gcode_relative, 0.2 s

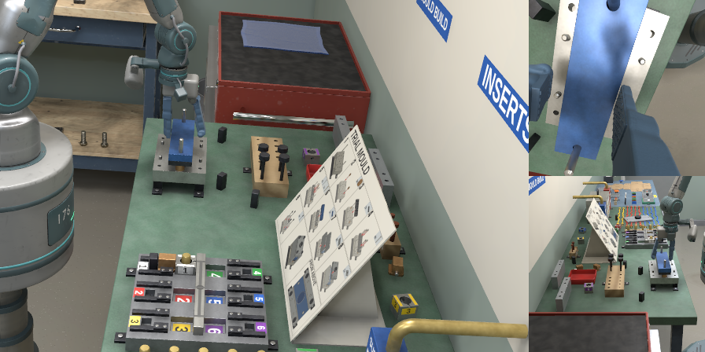R 324 289 117, 1 0 -100, -98 -21 -1, 65. Base. Camera 741 -1396 967, -9 87 -48, 98 16 11

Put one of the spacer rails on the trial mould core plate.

G91 G1 X23.7 Y8.1 Z17.1 A0.0 B0.0 C0.0 S39.7
